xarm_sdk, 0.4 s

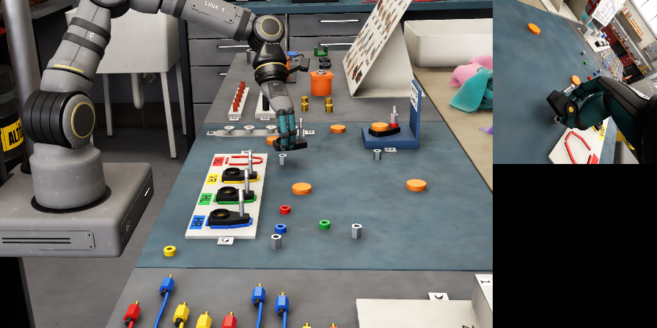R 467 85 54, 1 1 -100, 21 -98 -1, 30, tips 13 17 104, 21 60 106, 6 60 105. Base. Camera 504 -1091 469, -9 93 -37, 100 8 -4
arm.set_servo_cartesian([467.0, 85.4, 53.5, -179.7, -0.9, 11.9])
arm.set_gripper_position(318)
arm.move_thumb(12.5, 17.1, 104.4)
arm.move_index(20.8, 59.6, 105.6)
arm.move_middle(5.9, 60.2, 104.8)
base.move(0.0, 0.0, 0.0)

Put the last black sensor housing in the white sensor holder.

arm.set_servo_cartesian([375.2, 98.5, 38.9, -180.1, 0.0, 0.1])
arm.set_gripper_position(164)
arm.move_thumb(16.5, 44.1, 95.4)
arm.move_index(18.8, 45.3, 102.0)
arm.move_middle(5.1, 47.6, 100.6)
